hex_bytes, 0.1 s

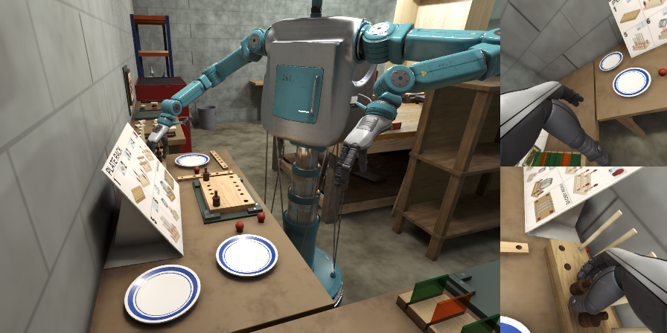R -383 449 1146, 0 100 0, -55 0 -83, 35, tips 15 22 124, 24 71 126, 7 72 125. L 239 274 601, 0 100 0, 69 0 72, 96, tips 15 12 123, 21 -106 124, 4 -106 125. Base. Camera 516, 0 39 92, 100 -1 0

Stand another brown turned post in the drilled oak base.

800800800800800800BB98008338008007CD8008007CD800800800800800800800000800800800800800800800800800800800800
